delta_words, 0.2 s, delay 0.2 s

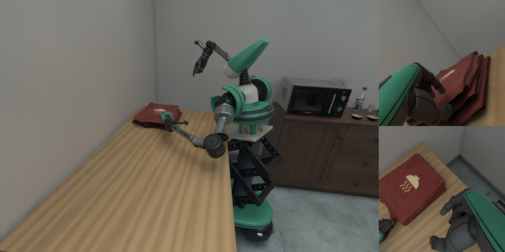R 57 267 1507, -26 73 -63, -33 54 77, 27, tips 15 18 124, 15 76 125, 6 43 74, -10 40 66, -21 39 59. L -125 573 1305, -16 71 68, 19 70 -69, 11, tips 15 -29 124, 15 -66 126, 6 -43 74, -10 -40 66, -21 -39 60. Base. Camera 1434, 2 42 91, 100 -4 0

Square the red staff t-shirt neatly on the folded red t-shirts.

R right 0t500500500i500500500m500500500r500500500l500500500 L down 1 near 2 tipaway 0 open 1t500501500i500500500m500500500r500500500l500500499 B500500500
